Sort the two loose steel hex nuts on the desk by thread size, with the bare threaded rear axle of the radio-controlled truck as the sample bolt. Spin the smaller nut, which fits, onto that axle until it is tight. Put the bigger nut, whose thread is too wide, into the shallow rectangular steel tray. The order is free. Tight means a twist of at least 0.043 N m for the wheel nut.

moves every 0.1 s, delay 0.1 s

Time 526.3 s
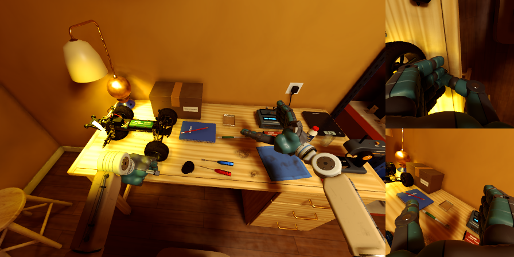C545 R578619374461513591587473541156t500404681i543593684m514593684r486593684l457593684e601618232 L442669341507593537482537409000t500493669i543476684m514476684r486476684l457476684e429628237

L499494499
L499493499
hold
hold
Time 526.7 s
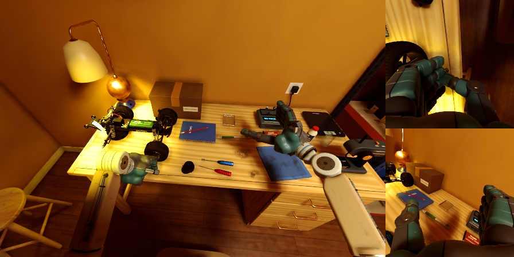C545 R578619374461513591587473541156t500404681i543593684m514593684r486593684l457593684e601618232 L442667341507593537482538409000t500493669i543476684m514476684r486476684l457476684e428628237

Lt500502502i500499500m500499500r500499500l500499500
Lt500502502
Lt500502501
Li500499500m500499500r500499500l500499500
Li500499500m500499500r500499500l500499500
hold
Li500499500m500499500r500499500l500499500
Li500499500m500499500r500499500l500499500
hold
Li500499500m500499500r500499500l500499500
hold
Li500499500m500499500r500499500l500499500
Li500494500m500494500r500494500l500494500
L497502499
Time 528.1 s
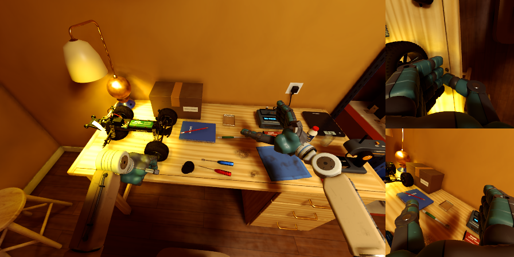C545 R578619374461513591587473541156t500404681i543593684m514593684r486593684l457593684e601618232 L442667341507593537482537409000t500495670i543473684m514473684r486473684l457473684e428628238

L495505499i500494500m500494500r500494500l500494500
L496506498i500494500m500494500r500494500l500494500
L498506499i500493500m500493500r500493500l500493500
L499505499i500494500m500494500r500494500l500494500
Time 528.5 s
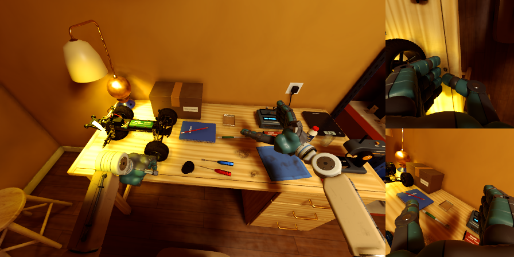C545 R578619374461513591587473541156t500404681i543593684m514593684r486593684l457593684e601618232 L440669341507593537482537409003t500495670i543466684m514466684r486466684l457466684e427628237

L500503499
L500501499
L500500500
L499500500
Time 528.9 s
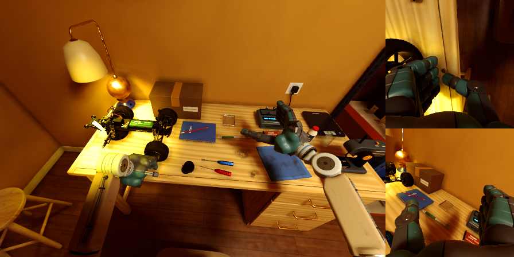C545 R578619374461513591587473541156t500404681i543593684m514593684r486593684l457593684e601618232 L440671341507593537482537409008t500495670i543461684m514461684r486461684l457461684e427628236

hold
hold
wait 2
L501499498499500501500
L502499497498500501500
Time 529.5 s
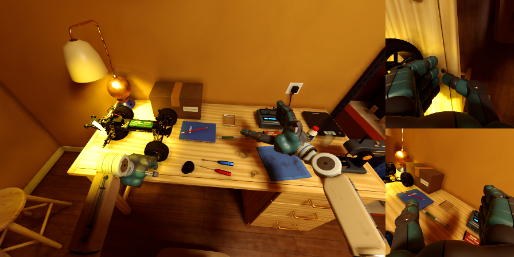C545 R578619374461513591587473541156t500404681i543593684m514593684r486593684l457593684e601618232 L440672341507593537482537409009t500495670i543460684m514460684r486460684l457460684e427628236

L502499498498500500500t500501500
L500499498
hold
Lt500502500
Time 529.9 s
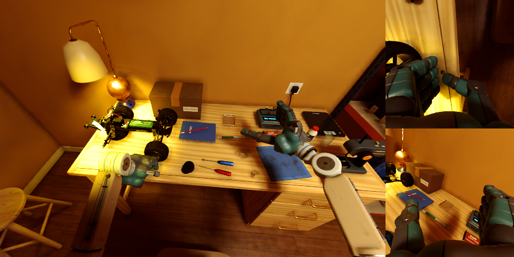C545 R578619374461513591587473541156t500404681i543593684m514593684r486593684l457593684e600618232 L441672340506594535482535408009t500495670i543460684m514460684r486460684l457460684e429628237

Lt500502501
L500499499
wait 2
Lt500501502i500506500m500506500r500506500l500506500
hold
